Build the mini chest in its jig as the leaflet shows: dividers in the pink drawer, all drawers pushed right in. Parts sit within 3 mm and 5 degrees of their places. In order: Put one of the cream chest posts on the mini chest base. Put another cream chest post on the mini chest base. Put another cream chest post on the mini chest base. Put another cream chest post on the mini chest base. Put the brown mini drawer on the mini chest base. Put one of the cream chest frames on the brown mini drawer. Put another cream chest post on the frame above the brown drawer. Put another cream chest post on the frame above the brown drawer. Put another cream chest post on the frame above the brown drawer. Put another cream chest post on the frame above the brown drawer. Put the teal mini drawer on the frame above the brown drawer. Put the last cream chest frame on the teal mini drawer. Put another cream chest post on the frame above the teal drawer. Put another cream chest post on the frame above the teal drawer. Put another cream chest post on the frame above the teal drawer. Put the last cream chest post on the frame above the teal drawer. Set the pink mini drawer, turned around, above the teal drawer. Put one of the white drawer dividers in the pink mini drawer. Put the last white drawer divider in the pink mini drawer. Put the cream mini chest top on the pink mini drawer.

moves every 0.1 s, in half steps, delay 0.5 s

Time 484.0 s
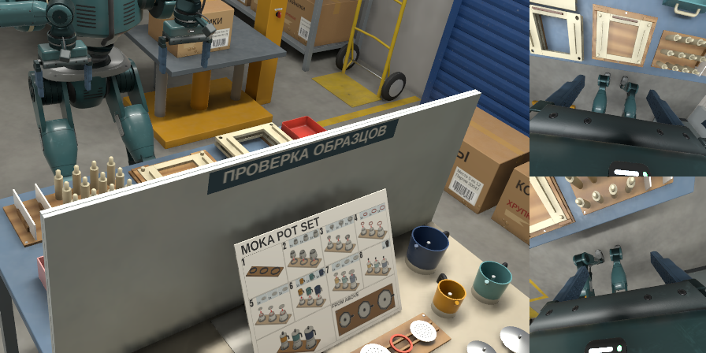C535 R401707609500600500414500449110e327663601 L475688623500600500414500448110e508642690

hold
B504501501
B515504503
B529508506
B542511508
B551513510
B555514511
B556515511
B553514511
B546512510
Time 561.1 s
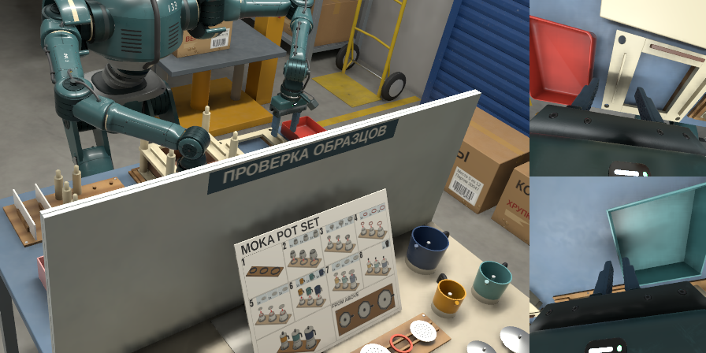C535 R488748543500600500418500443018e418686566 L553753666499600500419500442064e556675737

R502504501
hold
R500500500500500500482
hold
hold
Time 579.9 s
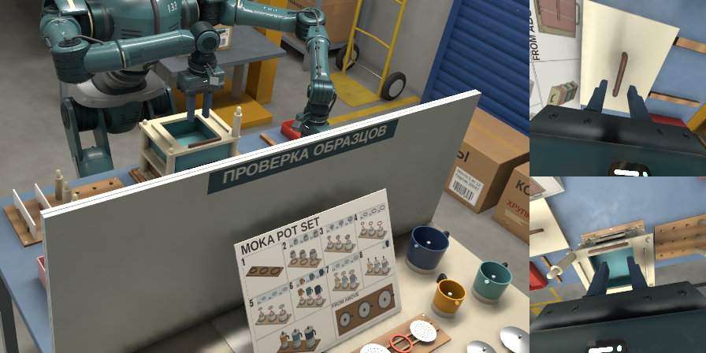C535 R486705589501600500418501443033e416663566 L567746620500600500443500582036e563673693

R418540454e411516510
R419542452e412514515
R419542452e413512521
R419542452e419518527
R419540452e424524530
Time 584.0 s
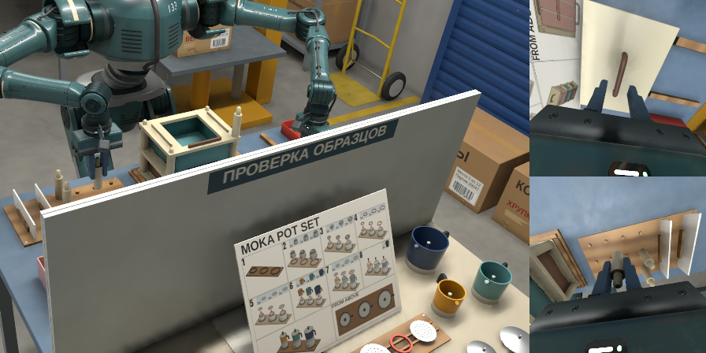C535 R432735564500600500418500443021e356679570 L567746620500600500443500582036e563673693

R562446569
R562452572
R566468577
R570482579
R571490580
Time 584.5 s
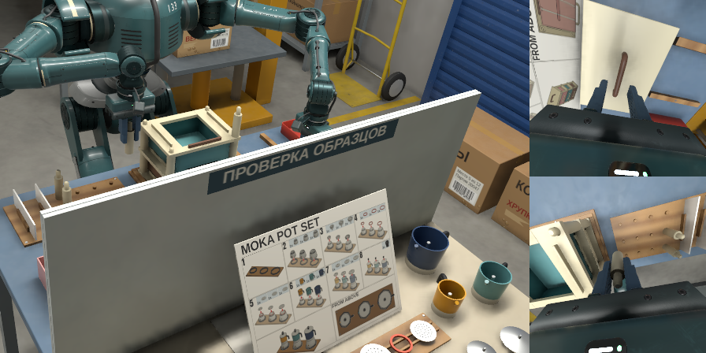C535 R449719584500600500418500443021e375675563 L567746620500600500443500582036e562673693

R570494582
R570498582e603484534
R571498580e599480543
R571496580
R570496579
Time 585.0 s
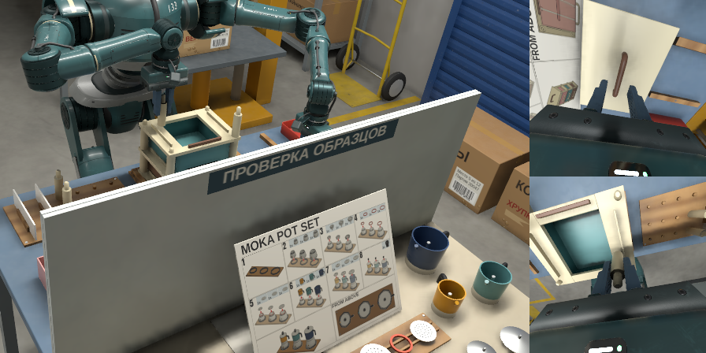C535 R467710605499600500418499443021e403667562 L567746620500600500443500582036e563673693

R559496567
R544498549
R524500526
R507500507
hold
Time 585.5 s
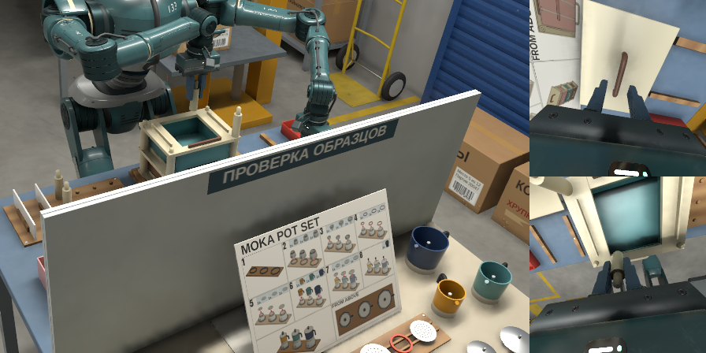C535 R484709625499600500418499443021e432662573 L567746620500600500443500582036e562673693

hold
hold
hold
hold
hold
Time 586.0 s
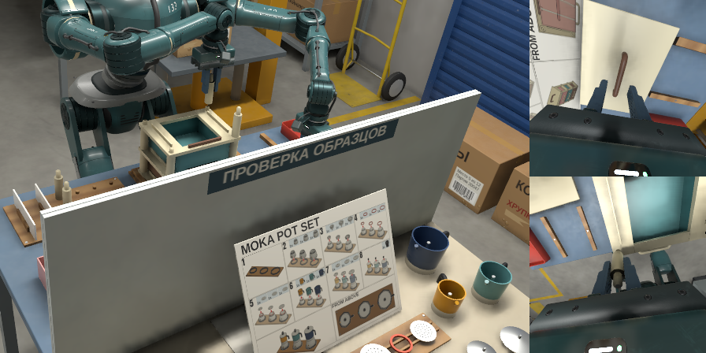C535 R494708637500600500418500443021e443661582 L567746620500600500443500582036e562673693

hold
R499506502498502499500
R498514503
R498520503
R499524502
R500526500
R500524500
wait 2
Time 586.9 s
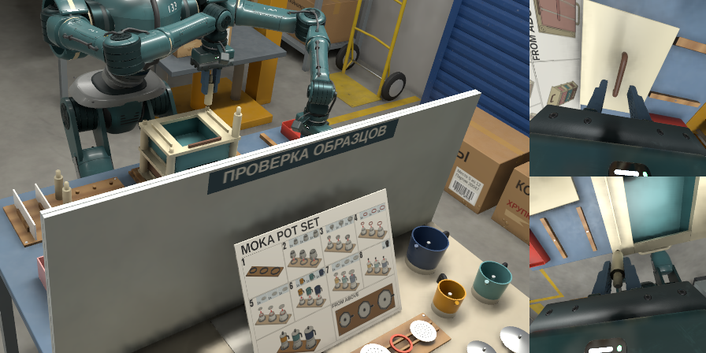C535 R494710637500600500417500444021e443662582 L567746620500600500443500582036e563673693

hold
R500506500500498500515
hold
hold
hold
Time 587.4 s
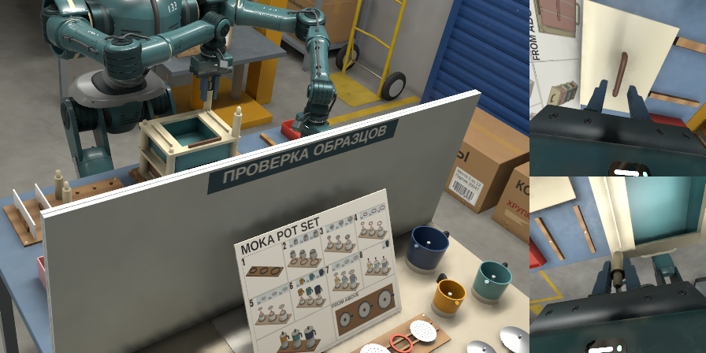C535 R494715637500600500417500444021e444664581 L567746620500600500443500582036e563673693

R500486500
R501462498
R499438497
R495418497
R479426481499500502497
R457456461499500502497
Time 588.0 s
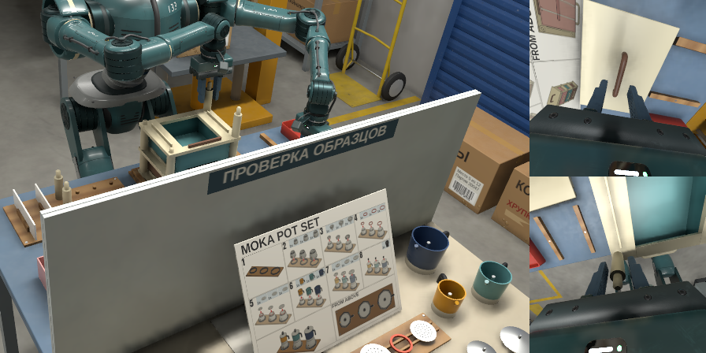C535 R494716637500600500418500443036e444665581 L567746620500600500443500582036e563673693

R437490443
R429516434
R427530436
R427538436
R429540434
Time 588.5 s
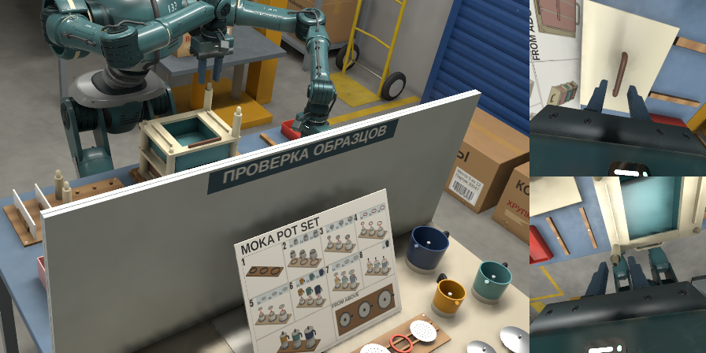C535 R493701636501600500418500443036e441657581 L567746620500600500443500582036e563673693

R427540436
R427540436
R427540436e388526484
R429540434
R430540435
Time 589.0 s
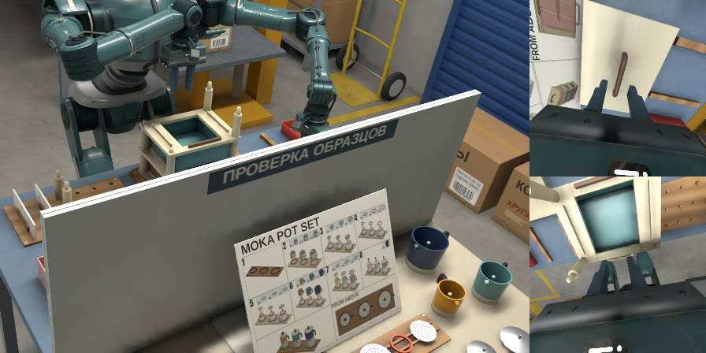C535 R473703618501600499418500443033e420662567 L567746620500600500443500582036e563673693

R430540435500500500500
R429538437
R427538436
R429540434
R430540435
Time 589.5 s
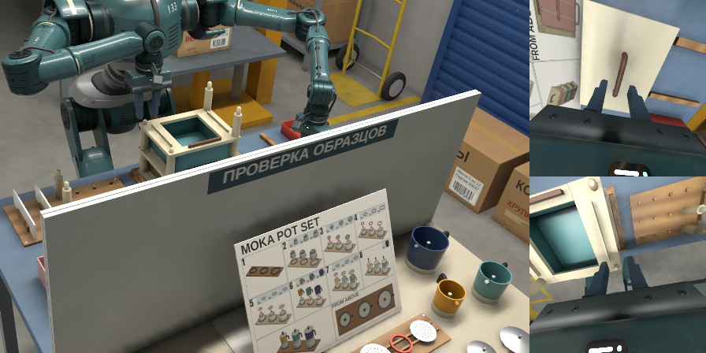C535 R453714600500600499418500443033e390671561 L567746620500600500443500582036e563673693

R430538435
R430538435
R430538435
R437538443
R453534458
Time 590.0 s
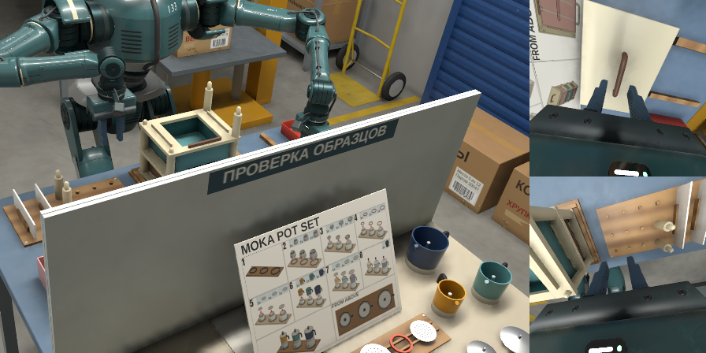C535 R434725582501600500418500443033e360677568 L567746620500600500443500582036e563673693

R472524474
R489510488500500500500
R498502499
hold
hold
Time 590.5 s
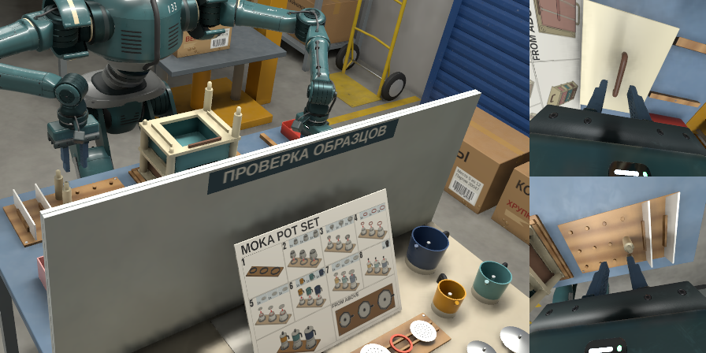C535 R415736564500600500418500443033e342678580 L567746620500600500443500582036e563673693

hold
R503520499e506498495
R503544499502500501500
R503560499
R503568499
R501556498
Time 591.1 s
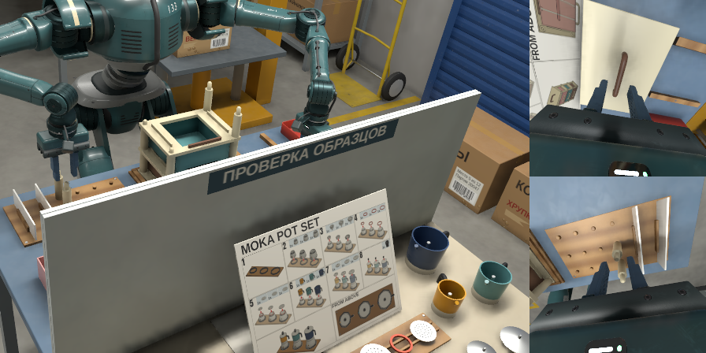C535 R411739561500600499418500443033e339678582 L567746620500600500442500582036e563673693

R500538500
R499518502
R500506500
hold
R500500500500500500480
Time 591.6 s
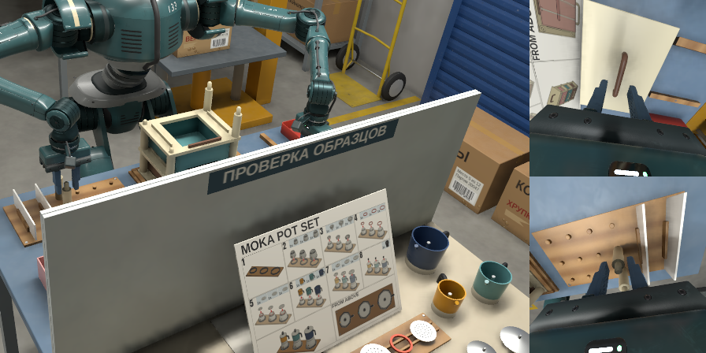C535 R412751561499600500418500443033e342680580 L567746620500600500443500582036e562673693

hold
hold
hold
R500496500
R502474501
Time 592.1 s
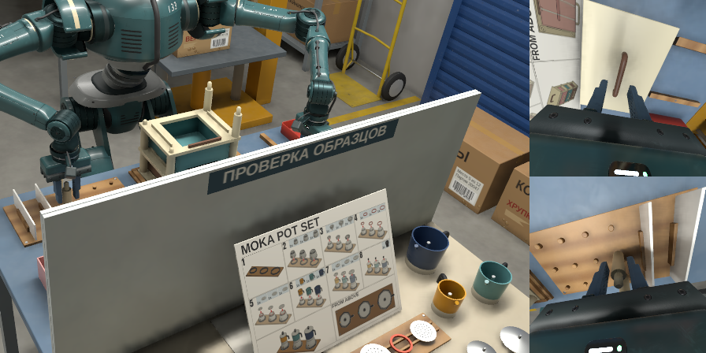C535 R412757560500600500418500443033e342682579 L567746620500600500443500582036e562673693

R509450501
R533436508
R559434516
R576436520
R584440523e570496454
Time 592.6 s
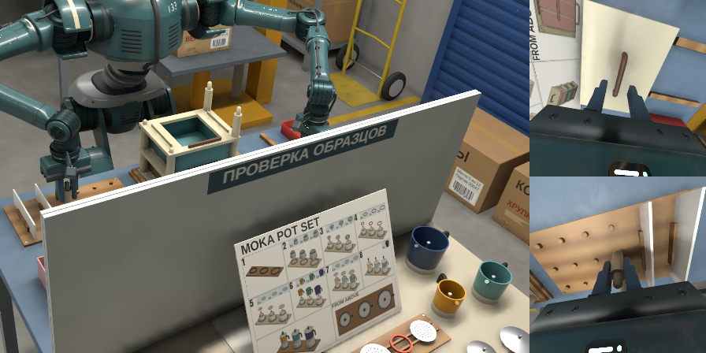C535 R412756561500600500418500443021e342681579 L567746620500600500443500582036e563673693

R587442525e580490453
R587442525e583486457
R586444523
R588442524
R588442524
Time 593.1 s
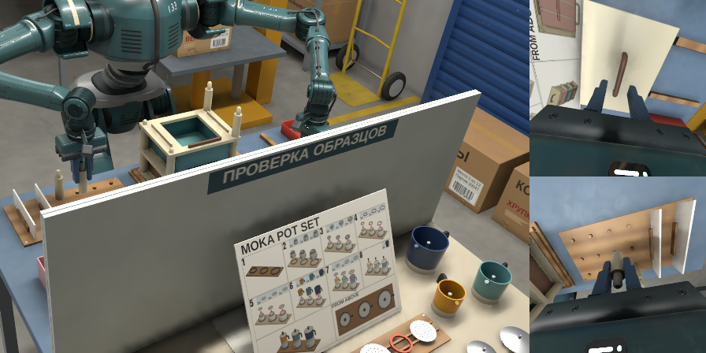C535 R421742563500600500418500443021e349680574 L567746620500600500442500582036e562673693

R588442524
R588444524
R586448523
R576462520
R556476517
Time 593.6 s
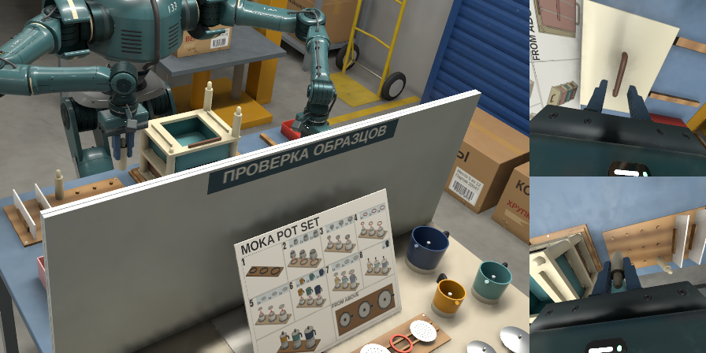C535 R447724571500600500418500443021e373677563 L567746620500600500443500582036e563673693

R530488509498500499500
hold
R500500500
hold
hold
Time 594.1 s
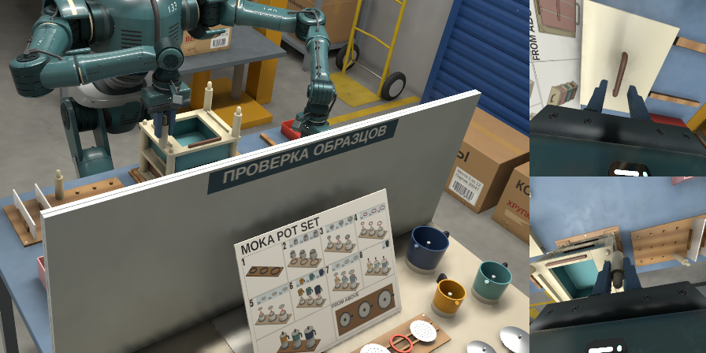C535 R470710577499600501418500443021e399670561 L567746620500600500443500582036e563673693

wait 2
R500506500
R498514499503500499500
R498520499
R500524500
R500526500
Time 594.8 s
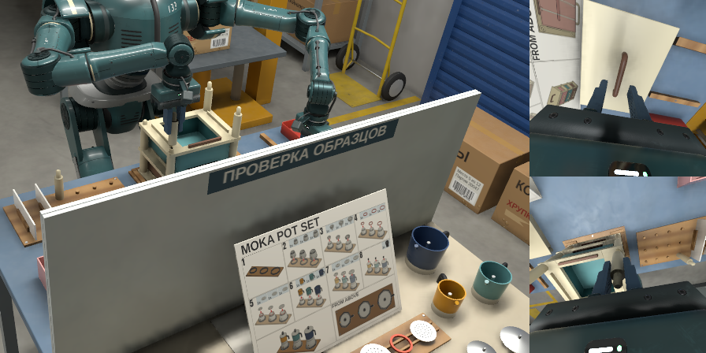C535 R474708579500600500418500443021e403669562 L567746620500600500443500582036e563673693

R500524500
hold
R499504502
hold
R500504500500500500500
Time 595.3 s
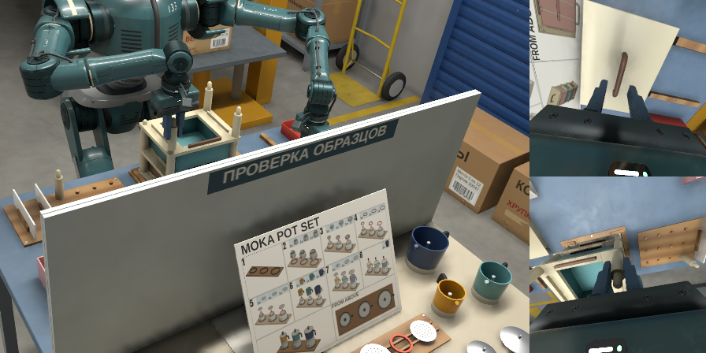C535 R474713579500600501418501443021e402672562 L567746620500600500443500582036e563673693

R500504500500500500515
hold
hold
hold
hold
hold
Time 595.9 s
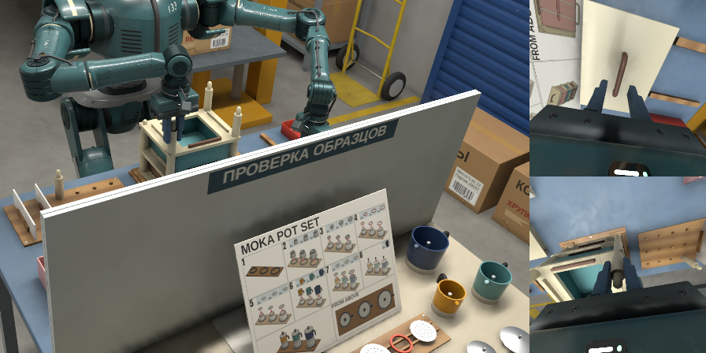C535 R474715579500600500418501443021e402673562 L567746620500600500443500582036e563673693

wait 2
R500494500
R500472500
R498448499
R489428498e495444504
R475426498500500500497e478436504
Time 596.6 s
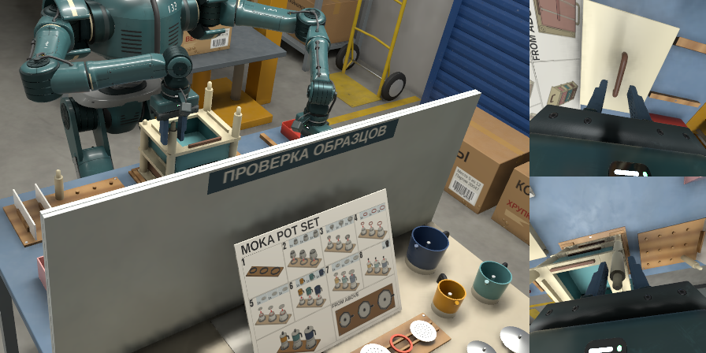C535 R474716579500600501418501443036e402673562 L567746620500600500443500582036e563673693

R440456495500500500497e444466501
R411500492e413500499
R402534491e400522502
R405552493
R408562493
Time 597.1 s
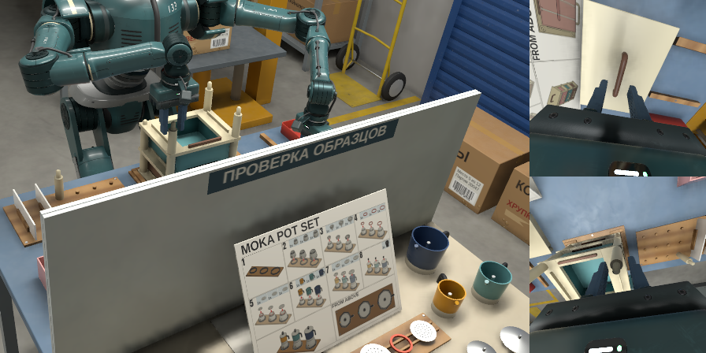C535 R473705578500600501418501443036e402667562 L567746620500600500443500582036e563673693

R408564493
R408564493
R410564494
R410562494
R411562492
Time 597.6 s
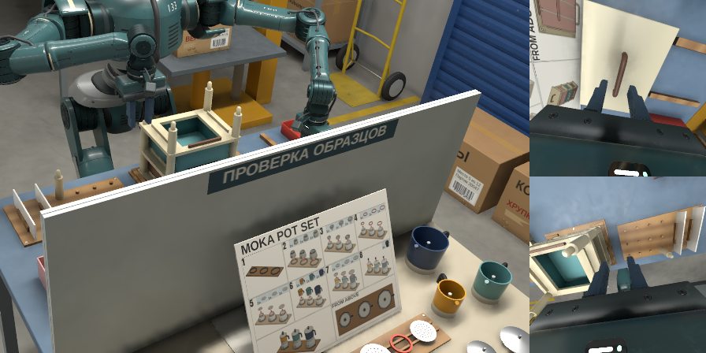C535 R454704577501600500418501443033e379666562 L567746620500600500443500582036e562673693

R411562492
R412560494
R427550494
R445538496
R471520497
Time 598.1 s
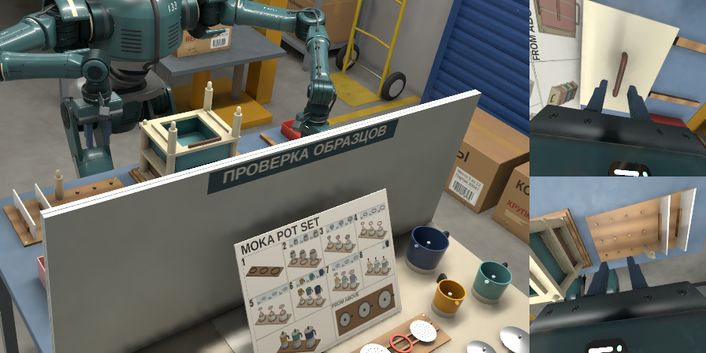C535 R426724574501600500418501443033e351675573 L567746620500600500443500582036e562673693

R491506499
hold
hold
hold
R501520498
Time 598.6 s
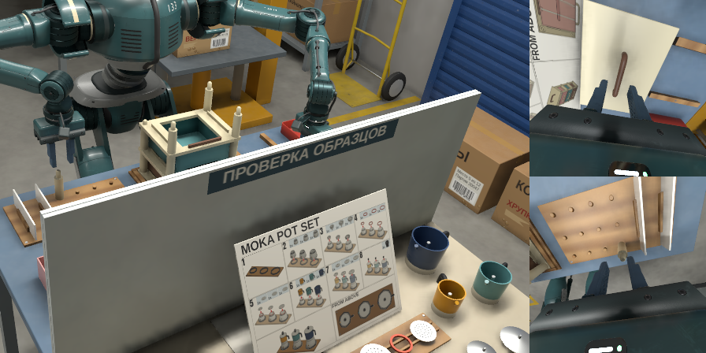C535 R405739572500600500418500443033e332675589 L567746620500600500443500582036e562673693

R499542497499498502500
R497560498
R498566499
R500556500
R500538500
R500518500
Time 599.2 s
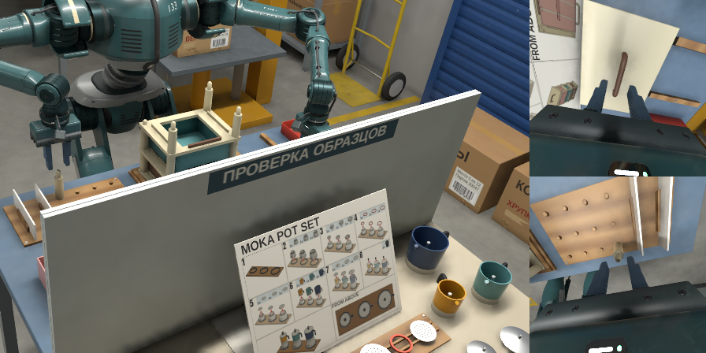C535 R404741572500600500418500443033e332675589 L567746620500600500443500582036e563673693

R500506500
hold
R500500500501500498480
hold
hold
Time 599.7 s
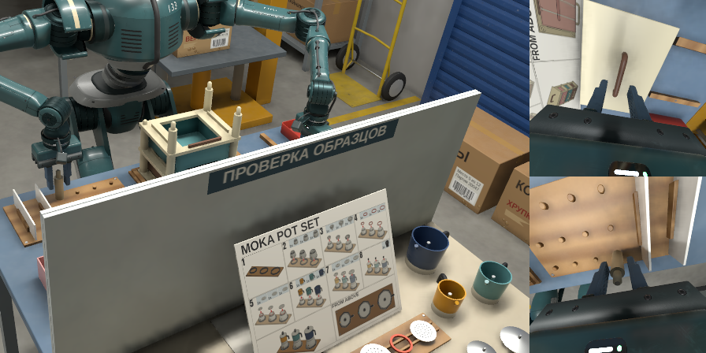C535 R404756571499600500419499442033e334678587 L567746620500600500443500582036e563673693

hold
hold
hold
R500496500
R502474501
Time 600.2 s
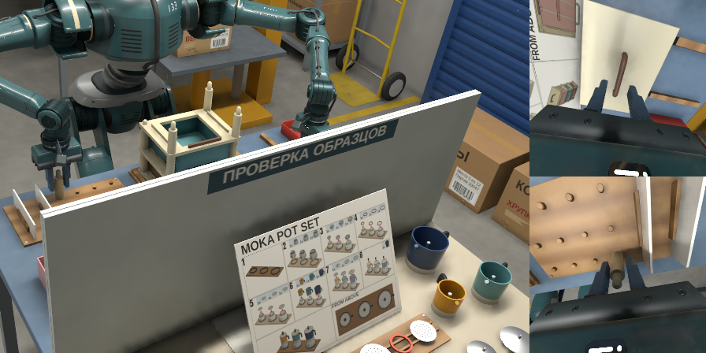C535 R404757571500600500418500442024e334678587 L567746620500600500443500582036e563673693

R507452505499500502490
R525438520
R545434533
R560436543
R567440551
R569442552e569496441
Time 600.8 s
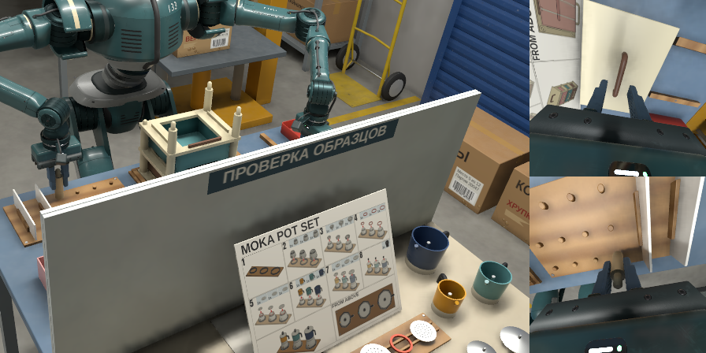C535 R404756571500600500418500442021e334677587 L567746620500600500443500582036e563673693

R569442552
R569442552
R569442552
R570442550
R572442551500502500500
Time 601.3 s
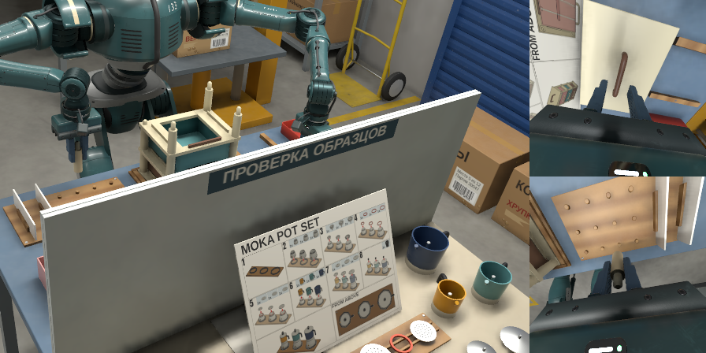C535 R417737581499600499418499442021e342678579 L567746620500600500443500582036e562673693

R570444553e615462474
R569450552e613460487
R560462543e593470495
R547474534e569476501
R525488520
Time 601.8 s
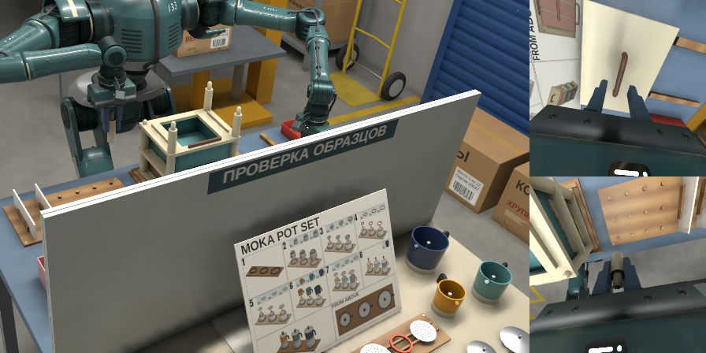C535 R436721596499600500418499442021e368674565 L567746620500600500443500582036e563673693

hold
hold
hold
hold
hold
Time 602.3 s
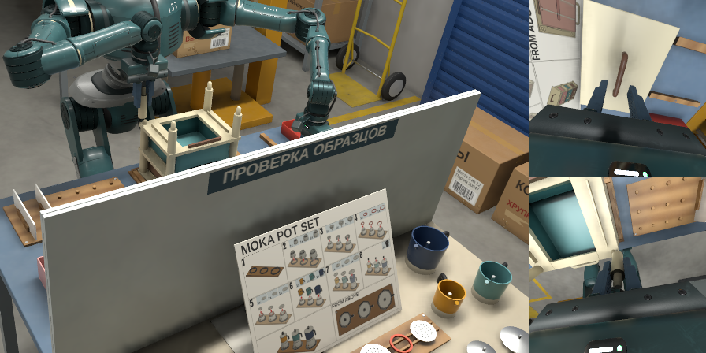C535 R453708609499600500418499443021e396665562 L567746620500600500443500582036e563673693

hold
R499506497
R501514496499500497500
R499520497
R498522499
R500524500
R500524500
